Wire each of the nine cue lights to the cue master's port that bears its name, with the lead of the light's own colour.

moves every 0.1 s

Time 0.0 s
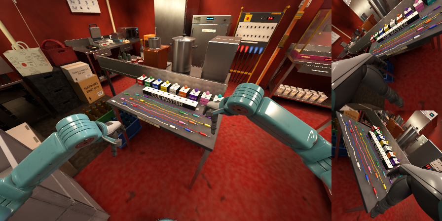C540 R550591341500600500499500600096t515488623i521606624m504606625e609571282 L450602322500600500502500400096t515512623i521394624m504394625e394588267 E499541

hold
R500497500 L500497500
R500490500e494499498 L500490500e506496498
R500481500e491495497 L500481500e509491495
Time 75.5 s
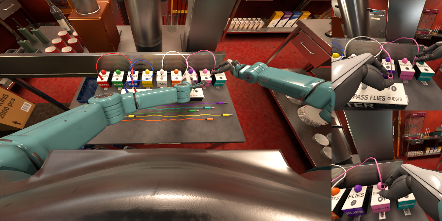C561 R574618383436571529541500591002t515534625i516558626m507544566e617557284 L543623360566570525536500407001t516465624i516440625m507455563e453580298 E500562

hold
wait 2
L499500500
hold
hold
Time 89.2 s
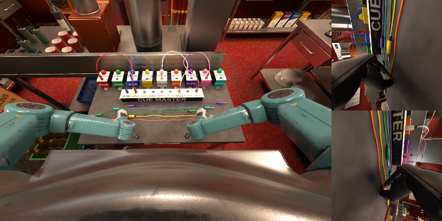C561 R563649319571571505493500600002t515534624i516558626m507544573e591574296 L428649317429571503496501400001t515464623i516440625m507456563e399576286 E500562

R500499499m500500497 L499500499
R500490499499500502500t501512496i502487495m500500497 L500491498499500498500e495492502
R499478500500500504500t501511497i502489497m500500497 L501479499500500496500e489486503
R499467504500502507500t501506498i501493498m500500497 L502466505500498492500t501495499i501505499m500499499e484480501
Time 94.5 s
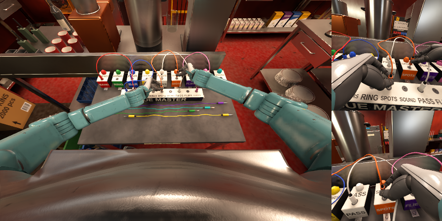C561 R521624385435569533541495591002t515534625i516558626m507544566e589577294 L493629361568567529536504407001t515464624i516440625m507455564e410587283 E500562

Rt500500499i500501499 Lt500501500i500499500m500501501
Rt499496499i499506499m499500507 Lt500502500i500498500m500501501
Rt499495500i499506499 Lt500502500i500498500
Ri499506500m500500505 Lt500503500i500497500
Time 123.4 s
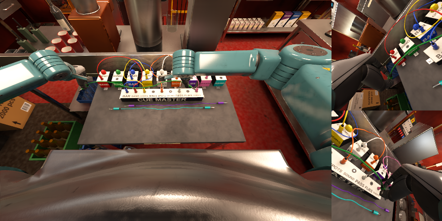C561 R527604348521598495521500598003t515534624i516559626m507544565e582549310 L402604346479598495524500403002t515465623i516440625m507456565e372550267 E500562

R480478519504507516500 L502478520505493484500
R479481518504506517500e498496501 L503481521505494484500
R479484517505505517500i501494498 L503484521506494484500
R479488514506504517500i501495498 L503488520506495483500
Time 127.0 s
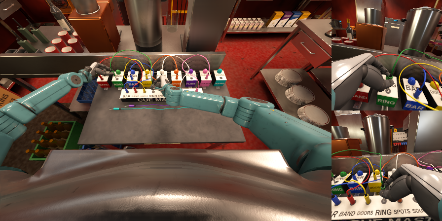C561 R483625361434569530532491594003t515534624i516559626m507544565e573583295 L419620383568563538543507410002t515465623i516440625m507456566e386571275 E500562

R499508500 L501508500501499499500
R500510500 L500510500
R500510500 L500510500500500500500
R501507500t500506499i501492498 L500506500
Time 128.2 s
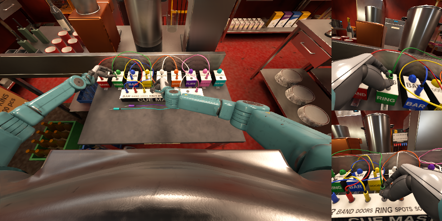C561 R483629362434568530532490594002t516534624i516558625m507545564e571585294 L419624383568562539544507411002t515465624i516440625m507455564e388574275 E500562

Rt499495500i499506500m500499506 Lt500502500i500498500
Ri499506500 Lt500502500i500498500m500500501
R500501500m499500504 Lt500502500
Rm499500505
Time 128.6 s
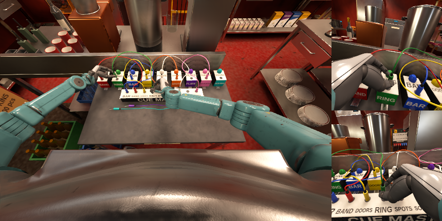C561 R483630361434569530532490594009t515530624i515564625m507544570e571585293 L419625383568562539544507410005t515467624i516438625m507456566e388574275 E500562

Rm499500505 Lt500502500i499499500m500500502
R500497501498500500500m500501505 L502496501498501501500i499498500
R499491502493500501500i500499500 L503491502493501504500t500502500m500500502
R498486503491500501500e502485513 L501487503490500506500m500500502
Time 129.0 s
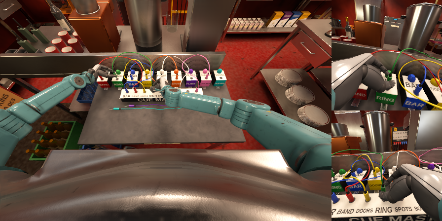C561 R483628362434570527533494594010t515529624i515565625m506544577e571584295 L420623383567566535543504410008t515470624i516436625m507456568e387571277 E500562

R499489502493500501500m500500499 L499490503492499505500
R500496500497500500500 L499496501m499500502
Rm500500498 Lm499500502
Rm500500498 Lm500500502
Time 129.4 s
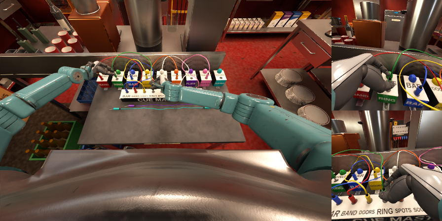C561 R482625362433571523533500594010t515529624i515564625m506544576e572581297 L420620384564571531544500410009t515470624i515436625m506456569e386568278 E500562

Rt500501500i500498500 Lt501500500m500500505
Rt500504500i500495500 Lt500496500i500503500m500500504
hold
Rt500504500i500495500 Li500504500
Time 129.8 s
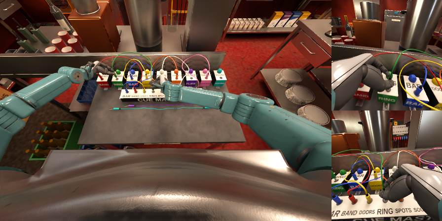C561 R482625362433571523533500595004t515532624i516560626m506544575e572581297 L420620384564571531544500410005t515467624i516438625m506456574e386568278 E500562

Rt500504500i501495500 L501500500t500497500i500504500
Rt500504500i501495500 Lt500497500i500504500
Rt500504500i501494500 Li500504500
Rt500499500i500498500 Lt500497500i500504500
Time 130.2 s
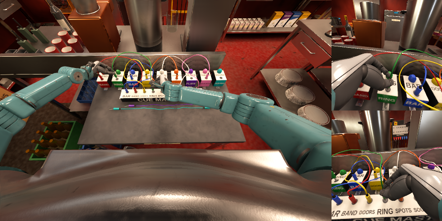C561 R482625362433571523533500595000t515535624i516556626m506544575e572581297 L420620384564571531544500410000t515464624i516442625m506456574e386568278 E500562

R500500500t500504499i500495498m500500498 Lt500497500i500504500
Rt501506498i501494497m500500497 Lt500501500i500501500
Rt501507498m500500497 Lt500497499i500504499m500500499
Rm500500497 Lt500493498i501507497m500500497
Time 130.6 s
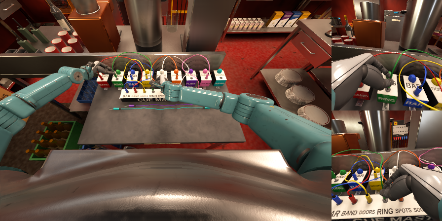C561 R482625362433571523533500595000t515536624i516554625m506544572e572581297 L420620384564571531543500410000t515464624i516444626m506456574e386568278 E500562

Ri501495499m500500497 Lt501490497i502509496
Rm500500497 Lm500500497
R500499500i501494498m500500497 L500499500t501494498i501506498m500500497
Lt500496499i500504499m500500497
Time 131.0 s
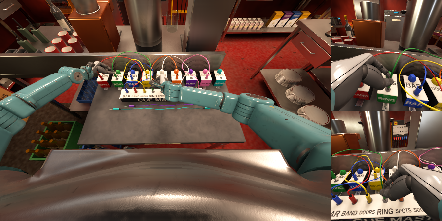C561 R482625362433571523533500595000t515536624i517554626m506544568e572581297 L420620384564571531543500410000t515463624i516445625m506456570e386568278 E500562

Lm500500497
L499500500m500500497
R500502500 L499501500
R500505500 L500504500
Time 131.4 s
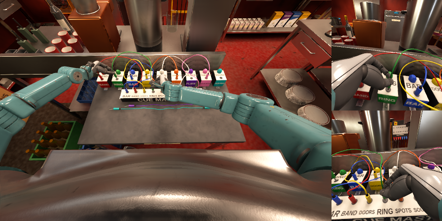C561 R482625362433571523533500595000t515536624i517554625m506544568e572581297 L420620384564571531544500410000t515463624i516445625m506456567e386568278 E500562

R500507499 L500508499
R501509499i501494498m500500499 L500510499i501505499
R501512500t500507498i501493498m500500498 L500512499t500494498i501506498m500500499
R501514499t499509497i501491497m500500497 L500512499t500493498i501507498m500499498
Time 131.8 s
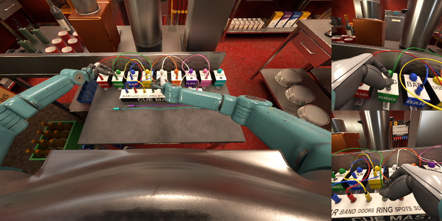C561 R482628362433570524533499595000t517536624i517554625m506544566e571582297 L419623384564570531544501410000t516463624i516445625m506456566e386569279 E500562

R500512499t499510497i501490497 L501513498t500491497i501508497m500499498
R501512498t499511497i501489496m500501498 L501512498t499490497i501509497m500499498
Rt500512496i502488495m500501498 Lt499489496i502510496m500500498
R500511499 Lt499494498i501506498m500500499
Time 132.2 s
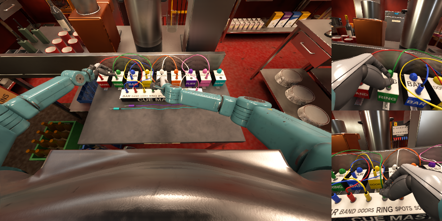C561 R482628362433570524533499595000t517536624i517553625m506545564e571583296 L419623384564570532544501410000t517463624i517446625m506455564e387569279 E500562

Li501505498m500501501
Lm500501503
hold
hold
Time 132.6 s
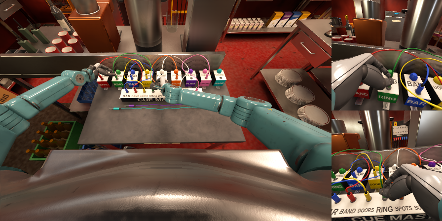C561 R482629362433570524533499595000t518537624i518554625m506545563e571583296 L419623384564570532544501410000t517463624i517445625m506456566e387569279 E500562

R500513499 L501513498
R500516499 L501516498e503502502
R500518499 L501519498e504502503
R500520498 L502517500
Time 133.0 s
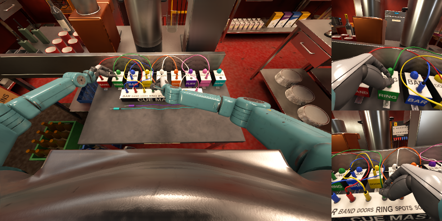C561 R482631362433570524533499595000t518536624i518554625m506545563e570583296 L419626384564570532544501410000t517463624i517445625m506456566e387570280 E500562

R500518498
hold
hold
hold
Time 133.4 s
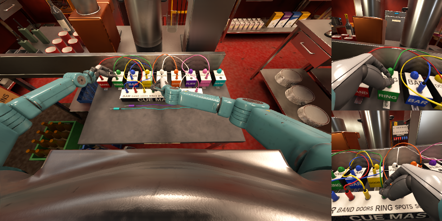C561 R482631362433570524532499595000t518536624i518554625m506545563e570584296 L419626384564570532544501410000t518463624i517445625m506456566e388570280 E500562

hold
hold
hold
hold
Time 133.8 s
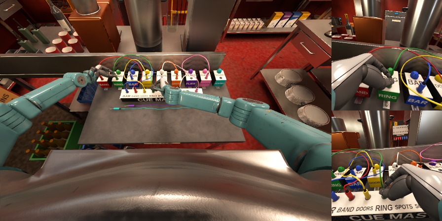C561 R482631362433570524532499595000t518536624i518554625m506545563e570584296 L419626384564570532544501410000t518463624i517445625m506456566e388570280 E500562

hold
R500506499i501488496 L501507499t499496499i500504499m500500501
R501501498t498507498i500493498m500499502 L499501498t499498500i500502500
R505494497t498498499i499503499m500499505e509495503 L495494497t500501500i500500499m500500499
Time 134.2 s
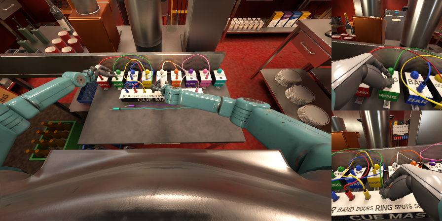C561 R483631361433571523533500595000t517537624i517555626m506545564e571584295 L419626383564570531544500410000t517464624i517444625m506456567e387569279 E500562

R511486495t498492500i498511499m500497509e516492504 L490486494t500501500i500499500m500500499
R518478490499500499500t499490501i498512500m500499505e524489503 L485476490499501501500t500502500i500498500
R522473485498499496500m500500503 L481469486498502504500t499508500i499491501m500500502
R522471480497496492500m500500503 L480464484497504508500t499508500i499491500
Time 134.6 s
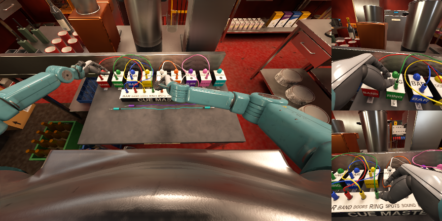C561 R491621357436574521532500595012t515528624i515566625m506543571e580579297 L412615378561574528542500409004t517468624i517440625m506456567e380563275 E500562

R523470477497494489500t500499500m500500502 L481462481496506511500t499506500i499492500m500500502
R526474477496494486500m500500502 L487467478495508513500t499503500i499496500m500500502
R530479480496494484500e524471507 L495475476494509514500m500500502
R535486487496493484500m500500501e524470505 L504488475494509515500m500500502
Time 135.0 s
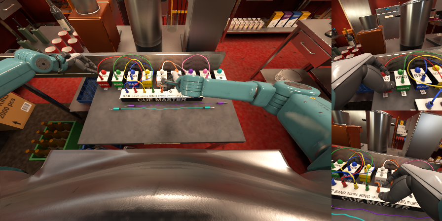C561 R503611347451586512523499597012t515528624i515567626m506543573e591569299 L407602368547587516531501405011t516472624i516434625m506456570e373552268 E500562

R540493494496493483500 L510498475495509516500m500500502
R543497498496493483500 L515505474495509516500m500500502
R544498500497493483500 L517508474496509516500m500500502
R544499500497493483500 L518510473496509516500m500500502
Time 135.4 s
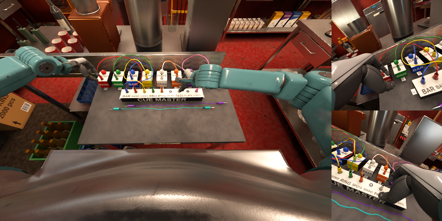C561 R523610346473596504513499599012t515528624i515567626m506543574e602558298 L412605357526596506518501402012t515472624i516434625m507456572e371550265 E500562

R543501499497493483500e519480493 L518511473497509516500m500500502
R541505498498494483500e517483493 L518514475497508516500m500500502
R540509498499495483500e514489492 L517517477498507516500
R538515496499495484500e512496491 L517521480498507516500
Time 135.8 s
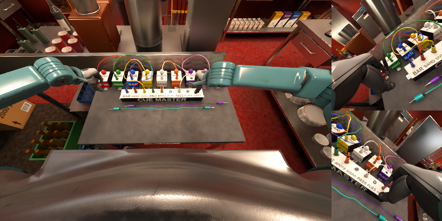C561 R542613345498600500504500600012t515528624i515567626m506543574e609552294 L419612346502600501507501400011t515472624i516434625m507456574e372551265 E500562

R536520495500496484500e510499492 L516525482499506516500
R534526493500497484500 L515530484499504516500
R532530492500497484500 L514532487499503516500e514519516
R528531492500497485500 L513531490500503514500
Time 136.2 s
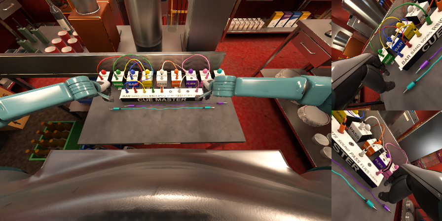C561 R555622342519598500499500600012t515528624i515567626m506543574e612553291 L424623340481598500501500400011t515472624i516434625m507456574e376559271 E500562

R523528493500498487500 L511527493500502512500
R515521494500499491500 L508522494500501509500
R509515496500499494500 L504515496500501506500
R504509498 L502509498500501504500
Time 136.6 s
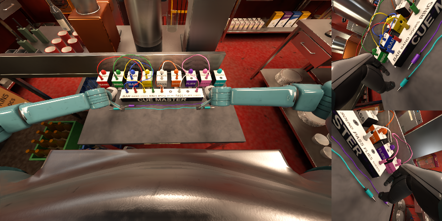C561 R563632339533594501497500600012t515528624i515567626m506543574e612557290 L427632337468595501499500400011t515472624i516434625m507456574e382566274 E500562

R501505499500500498500 L501505500
hold
hold
hold
hold
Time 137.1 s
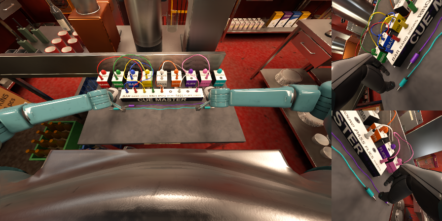C561 R564633339534594501497500600012t515528624i515567626m506543574e611558290 L427633337466594501498500400011t515472624i516434625m507456574e383566275 E500562

R499507500500499494500 L501507499500500507500
R498513499501498487500 L502514498500501513500
R497516498501498484500e474512516 L503516498500501516500
R497516498501498484500 L502516499500501516500
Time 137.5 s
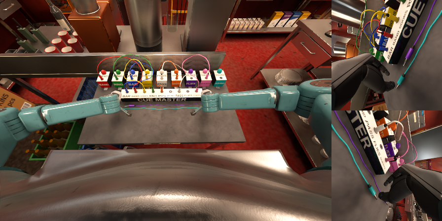C561 R564637339548588503494500600012t515528624i515567626m506543574e605561294 L427637337452588501497500400011t515472624i516434625m507456574e388571278 E500562

R497516499501499485500 L502516499501501515500
R497518498501499485500 L502517498501500515500
R497518499501499486500 L502518498500500514500
R498518499501499488500 L502518499500501512500
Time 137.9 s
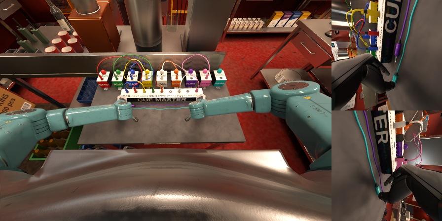C561 R563645338568573505493500600012t515528624i515567626m506543574e593568298 L427645336432573502497500400011t515472624i516434625m507456574e397578282 E500562

R499515499 L501514500
R500510499500500498500 L501510500500500502500
R500507500 L501508500
R499506500 L500506500
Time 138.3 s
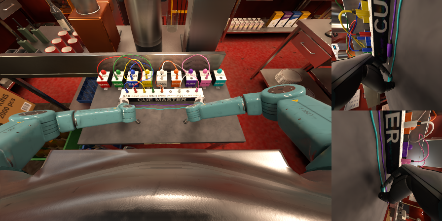C561 R563649338571570505493500600012t515528624i515567626m506543574e589572298 L427649336429571502497500400011t515472624i516434625m507456574e401581283 E500562

L500503500
R500502500 Li500499500
hold
Rt501500500 Lt501501501i500499501
Rt501503500i500497500 Lt501499501i500501501
R500501500t501505500i501495500 L499502500t501496500i500503500
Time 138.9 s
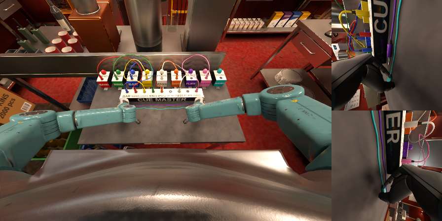C561 R563649338571570505493500600012t514528624i515566626m506543574e589572298 L427649336429571503497500400011t514472624i515435625m507456574e401582283 E500562

R500500500i501494500 L499501500t501495500i501505500e499497502
Rt501505500i501493500 Lt501494500i501506500
Rt501504500i501493500 Lt501495500
Rt500504500i501493499 Lt501495500i501507500
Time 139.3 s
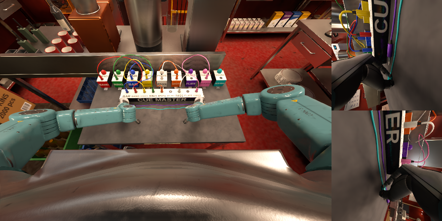C561 R563649338571570505492500600003t515534624i515561626m506543574e589572298 L427649336429571503496500400003t515466625i515438626m507456574e401581283 E500562

Rt500504500i501492499 Lt500495500i501507500
Rt500502499i501494498 Lt500499500i500504499
Rt501507498i502491497m500500498 Lt500495498i501508497m500500499
Rt501511496i502487495m500500497 Lt501490496i502512495m500500497
